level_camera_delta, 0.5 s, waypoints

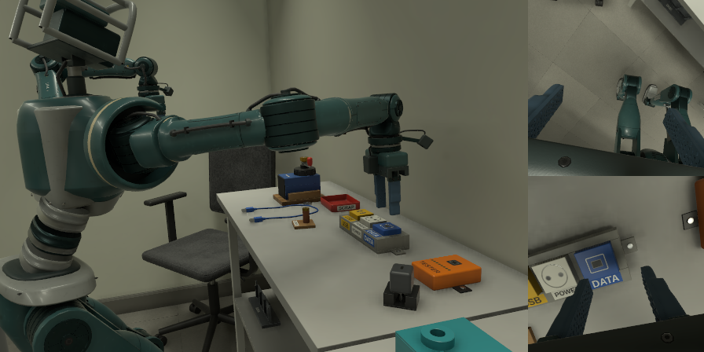R 253 262 911, 4 100 -1, 18 -1 -98, 54. L -363 121 1394, 0 100 0, 68 0 -74, 110. Base. Camera 364, -1 20 98, 100 6 0

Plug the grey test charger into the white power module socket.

R475491366500541486502 L500500500 B500500500
